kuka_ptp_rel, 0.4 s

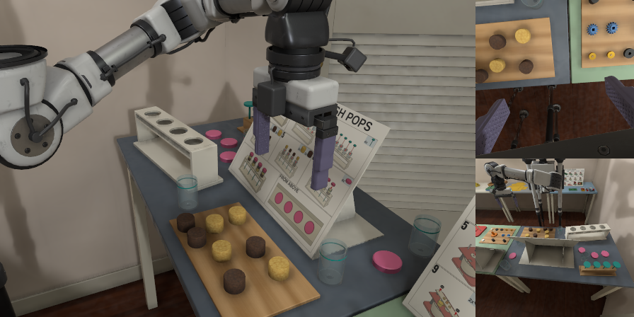R joints -25 109 70 115 65 99 80, 561 -243 302, 0 0 -100, 9 -100 0, 110. Torso joints 607. Base. Camera 268 -636 550, 43 78 -45, 88 -48 0

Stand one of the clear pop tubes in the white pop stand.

PTP_REL {A1 -13.74, A2 -2.57, A3 -0.28, A4 9.69, A5 1.05, A6 -2.47, A7 -10.27}
GRIP(75.0)
